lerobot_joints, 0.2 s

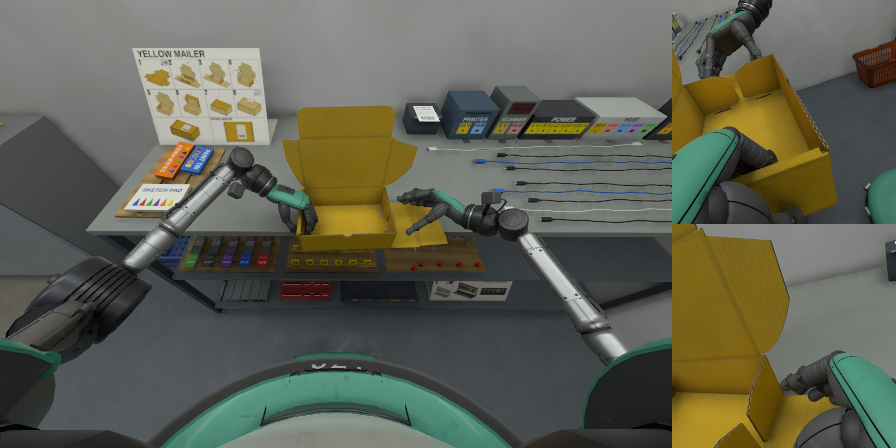R joints 0 40 -6 101 92 -44 4, 472 -187 905, 1 84 -55, 100 3 7, 91, tips 15 -7 124, 21 96 127, 4 101 125, -13 102 122, -28 101 104. L joints 41 28 -40 76 90 -87 -53, 433 88 874, -36 -13 -92, -8 99 -11, 5, tips 16 -37 124, 21 -57 125, 4 -57 125, -13 -58 121, -28 -58 110. Torso joints 313. Base. Head 0 50. Camera 98 -2 1360, 60 0 -80, 0 -100 0
{"right_j1.pos": 0.3, "right_j2.pos": 39.5, "right_j3.pos": -5.6, "right_j4.pos": 100.6, "right_j5.pos": 92.0, "right_j6.pos": -44.3, "right_j7.pos": 4.4, "right_grip.pos": 95, "right_thumb_x.pos": 14.8, "right_thumb_y.pos": -7.4, "right_thumb_z.pos": 124.5, "right_index_x.pos": 21.1, "right_index_y.pos": 96.3, "right_index_z.pos": 127.0, "right_middle_x.pos": 4.2, "right_middle_y.pos": 101.5, "right_middle_z.pos": 125.0, "right_ring_x.pos": -12.6, "right_ring_y.pos": 101.9, "right_ring_z.pos": 121.7, "right_little_x.pos": -28.0, "right_little_y.pos": 100.8, "right_little_z.pos": 104.2, "left_j1.pos": 40.9, "left_j2.pos": 28.3, "left_j3.pos": -39.6, "left_j4.pos": 76.4, "left_j5.pos": 90.2, "left_j6.pos": -87.4, "left_j7.pos": -52.7, "left_grip.pos": 5, "left_thumb_x.pos": 15.6, "left_thumb_y.pos": -37.0, "left_thumb_z.pos": 123.9, "left_index_x.pos": 21.4, "left_index_y.pos": -56.7, "left_index_z.pos": 124.7, "left_middle_x.pos": 4.1, "left_middle_y.pos": -57.2, "left_middle_z.pos": 124.8, "left_ring_x.pos": -12.9, "left_ring_y.pos": -57.7, "left_ring_z.pos": 121.4, "left_little_x.pos": -27.6, "left_little_y.pos": -58.2, "left_little_z.pos": 109.8, "t1.pos": 312.9, "forward.pos": 0.0, "left.pos": 0.0, "turn_left.pos": 0.0, "pan.pos": -0.1, "tilt.pos": 50.1}

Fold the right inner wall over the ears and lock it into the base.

{"right_j1.pos": 0.9, "right_j2.pos": 39.4, "right_j3.pos": -6.1, "right_j4.pos": 100.1, "right_j5.pos": 91.7, "right_j6.pos": -44.4, "right_j7.pos": 4.7, "right_grip.pos": 95, "right_thumb_x.pos": 14.9, "right_thumb_y.pos": -7.8, "right_thumb_z.pos": 124.5, "right_index_x.pos": 21.4, "right_index_y.pos": 101.0, "right_index_z.pos": 125.5, "right_middle_x.pos": 4.2, "right_middle_y.pos": 101.7, "right_middle_z.pos": 125.0, "right_ring_x.pos": -12.5, "right_ring_y.pos": 102.1, "right_ring_z.pos": 121.7, "right_little_x.pos": -28.0, "right_little_y.pos": 100.8, "right_little_z.pos": 104.1, "left_j1.pos": 41.6, "left_j2.pos": 27.0, "left_j3.pos": -40.1, "left_j4.pos": 71.8, "left_j5.pos": 91.0, "left_j6.pos": -88.9, "left_j7.pos": -52.6, "left_grip.pos": 0, "left_thumb_x.pos": 15.9, "left_thumb_y.pos": -51.0, "left_thumb_z.pos": 118.5, "left_index_x.pos": 20.8, "left_index_y.pos": -50.0, "left_index_z.pos": 122.5, "left_middle_x.pos": 4.5, "left_middle_y.pos": -54.1, "left_middle_z.pos": 123.0, "left_ring_x.pos": -12.6, "left_ring_y.pos": -55.5, "left_ring_z.pos": 120.7, "left_little_x.pos": -27.1, "left_little_y.pos": -56.0, "left_little_z.pos": 109.5, "t1.pos": 312.3, "forward.pos": 0.1, "left.pos": 0.0, "turn_left.pos": 0.0, "pan.pos": 0.0, "tilt.pos": 50.0}
